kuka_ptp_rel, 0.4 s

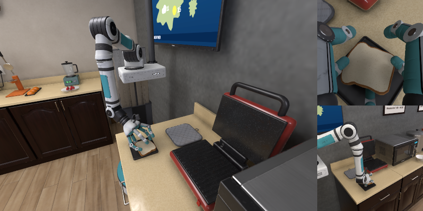R joints 33 60 118 107 53 -34, 538 -83 974, 64 50 -59, -1 -76 -65, 80, tips 0 -48 147, 45 -15 147, 28 39 147, -28 39 147, -46 -15 146. Torso joints 917. Camera 1127 -222 1492, -84 31 -45, 37 93 -5

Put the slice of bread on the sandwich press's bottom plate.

PTP_REL {A1 0.46, A2 0.28, A3 -0.02, A4 -0.28, A5 0.09, A6 -0.31}
GRIP(58.4)
SET_thumb({thumb_x 0.0, thumb_y 12.2, thumb_z -0.2})
SET_index({index_x -11.6, index_y 4.7, index_z -0.1})
SET_middle({middle_x -7.6, middle_y -10.6, middle_z 0.0})
SET_ring({ring_x 5.9, ring_y -8.0, ring_z -0.1})
SET_little({little_x 11.0, little_y 3.2, little_z 0.8})
